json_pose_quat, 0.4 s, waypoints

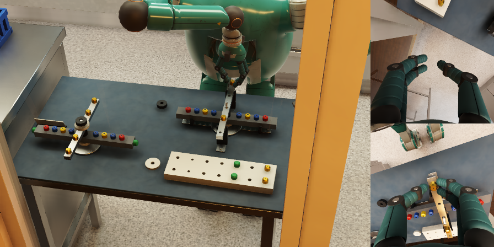R 274 17 99, 0 1 -100, 25 97 1, 17, tips 0 -17 145, 12 16 146, -12 17 147. L 555 296 152, 4 0 -100, -94 -34 -3, 19, tips 0 19 145, 12 -17 147, -12 -17 146. Base. Camera 1830 212 1303, -73 -17 -66, -19 98 -4
{"right": {"position": [0.274, 0.017, 0.099], "rotation": [0.002, 0.125, 0.992, 0.004], "gripper": 0.017, "thumb": [0.000, -0.017, 0.145], "index": [0.012, 0.016, 0.146], "middle": [-0.012, 0.017, 0.147]}, "left": {"position": [0.555, 0.296, 0.152], "rotation": [0.009, -0.820, 0.573, -0.017], "gripper": 0.019, "thumb": [0.000, 0.019, 0.145], "index": [0.012, -0.017, 0.147], "middle": [-0.012, -0.017, 0.146]}, "base": [0.000, 0.000, 0.000]}

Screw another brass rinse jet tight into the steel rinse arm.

{"right": {"position": [0.276, 0.018, 0.099], "rotation": [0.000, -0.315, 0.949, 0.001], "index": [0.012, 0.015, 0.146]}, "left": {"position": [0.555, 0.296, 0.151], "thumb": [0.000, 0.018, 0.145]}}
